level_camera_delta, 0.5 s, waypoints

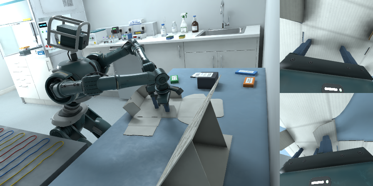R 65 509 990, 9 96 28, -28 29 -91, 0. L 28 530 1133, 15 99 -4, -29 0 -96, 96. Base. Camera 546, -6 37 93, 99 15 0

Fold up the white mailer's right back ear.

R500499495498500501500 L500516500500500501501 B500500500
